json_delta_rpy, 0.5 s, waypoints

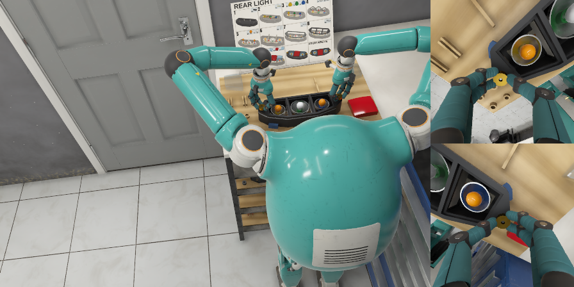R 394 -134 968, 0 1 -100, 60 -80 -1, 13, tips 0 -16 144, 12 14 146, -12 13 146. L 389 157 969, -2 1 -100, -69 -73 1, 13, tips 0 15 144, 12 -15 145, -12 -16 146. Base. Camera -637 251 2099, 61 7 -79, -5 -99 -12

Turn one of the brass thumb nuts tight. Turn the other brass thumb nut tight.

{"right": {"position": {"x": 0.3, "y": -0.2, "z": 0.0}, "rotation": {"roll": 0.0, "pitch": 0.0, "yaw": -0.5}, "grip": 0.00, "thumb": {"thumb_x": 0.0, "thumb_y": 16.0, "thumb_z": -7.0}, "index": {"index_x": 0.0, "index_y": -14.1, "index_z": -6.0}, "middle": {"middle_x": 0.0, "middle_y": -11.0, "middle_z": -4.0}}, "left": {"position": {"x": 0.0, "y": 0.6, "z": 0.5}, "rotation": {"roll": 0.0, "pitch": 0.0, "yaw": -2.5}, "grip": 0.00, "thumb": {"thumb_x": 0.0, "thumb_y": -15.1, "thumb_z": -6.0}, "index": {"index_x": 0.0, "index_y": 12.6, "index_z": -4.1}, "middle": {"middle_x": 0.0, "middle_y": 13.9, "middle_z": -5.0}}, "base": {"forward": 0.0, "left": -0.4, "turn_left": 0.0}}
